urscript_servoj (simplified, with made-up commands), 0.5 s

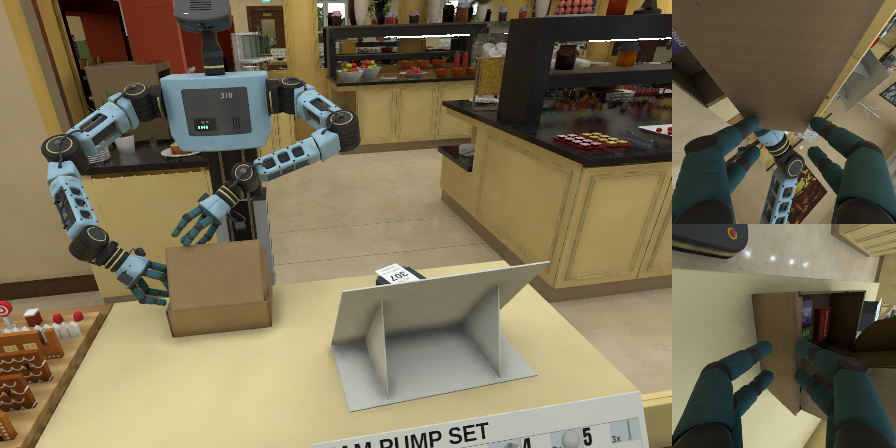R joints 63 42 -97 69 133 -46 -91, 507 -133 880, 2 70 -72, 1 72 70, 23, tips 18 -20 131, 19 19 131, -19 20 131, -19 -20 131. L joints 75 35 -102 108 29 -26 -89, 495 -62 1022, 46 -70 -55, 77 1 64, 52, tips 19 35 131, 19 -33 131, -19 -35 131, -19 35 131. Torso joints 810. Base. Camera 1434 212 1491, -89 10 -44, 13 99 -3
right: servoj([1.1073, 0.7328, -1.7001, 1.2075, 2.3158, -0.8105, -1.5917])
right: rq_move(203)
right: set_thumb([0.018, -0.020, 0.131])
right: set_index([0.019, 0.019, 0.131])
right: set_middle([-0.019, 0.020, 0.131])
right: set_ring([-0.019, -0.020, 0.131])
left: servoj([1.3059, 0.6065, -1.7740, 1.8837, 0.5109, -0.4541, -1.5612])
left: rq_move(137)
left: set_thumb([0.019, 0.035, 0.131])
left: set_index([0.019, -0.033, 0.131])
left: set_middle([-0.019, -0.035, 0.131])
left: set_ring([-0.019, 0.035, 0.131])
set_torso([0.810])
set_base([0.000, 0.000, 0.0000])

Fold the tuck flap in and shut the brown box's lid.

right: servoj([1.1042, 0.7205, -1.7104, 1.1920, 2.3052, -0.8069, -1.5882])
right: rq_move(237)
right: set_index([0.019, 0.007, 0.127])
right: set_middle([-0.019, 0.010, 0.129])
left: servoj([1.4382, 0.5479, -1.9239, 1.8020, 0.8555, -0.3511, -1.6322])
left: rq_move(134)
left: set_index([0.019, -0.033, 0.132])
set_torso([0.809])
set_base([0.000, 0.000, 0.0004])
